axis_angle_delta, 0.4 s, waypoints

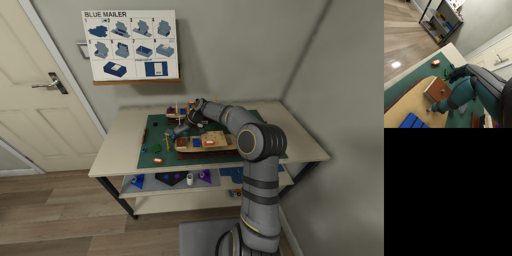R 511 168 96, 2 0 -100, -1 100 0, 60, tips 12 1 105, 18 74 105, 4 74 105. Base. Head -5 44. Camera 22 152 645, 72 -6 -69, -8 -100 0

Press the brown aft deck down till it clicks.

position: 0.0 2.7 1.1; rotation: 0.06 1.00 -0.01 1.0; gripper: 5.7; thumb: 0.0 0.3 0.0; index: 0.0 0.0 0.0; middle: 0.0 0.0 0.0
base: 0.0 0.0 0.0
head: -0.1 0.0
